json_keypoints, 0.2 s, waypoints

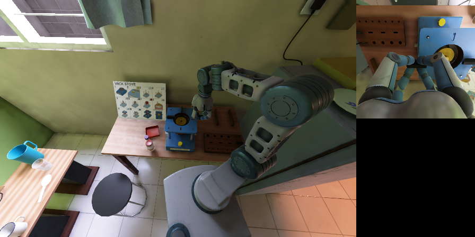R 420 -57 228, 0 -1 -100, 86 51 0, 15, tips 0 -17 156, 17 0 157, 0 17 157, -17 0 157. Base. Head -11 52. Camera 13 149 771, 60 -12 -79, -19 -98 0
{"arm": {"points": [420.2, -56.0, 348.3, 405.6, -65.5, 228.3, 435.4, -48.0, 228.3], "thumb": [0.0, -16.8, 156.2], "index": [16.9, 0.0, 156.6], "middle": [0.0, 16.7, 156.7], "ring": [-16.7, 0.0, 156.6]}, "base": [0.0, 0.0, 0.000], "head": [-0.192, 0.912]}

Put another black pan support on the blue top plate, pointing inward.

{"arm": {"points": [437.2, -28.5, 357.4, 428.7, -34.0, 237.4, 446.4, -23.6, 237.4], "thumb": [0.0, -6.7, 151.6], "index": [0.3, 0.0, 148.0], "middle": [0.0, 0.4, 148.1], "ring": [-0.1, 0.0, 147.9]}, "head": [-0.190, 0.912]}
